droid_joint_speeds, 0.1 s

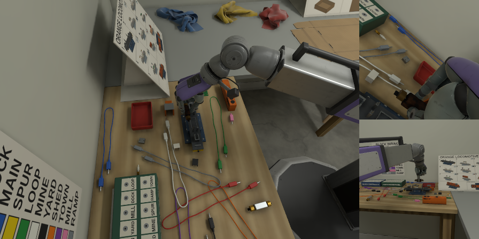R joints 25 100 147 16 -66 -26, 721 -254 99, 0 0 -100, 100 -2 0, 0, tips 15 37 122, 16 62 122, 7 32 77, -8 29 69, -17 30 60. Torso joints 495. Base. Camera 804 128 625, -8 -55 -83, -99 14 0

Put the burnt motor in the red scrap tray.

[-0.02, -0.08, 0.208, 0.00, 0.08, 0.00, 1.00, 0.000, 0.000, 0.000, 0.000, 0.000, 0.000, 0.000, -0.003, -0.012, 0.001, 0.002, -0.011, 0.000, 0.000, 0.000, 0.000, 0.000, 0.000, 0.00]
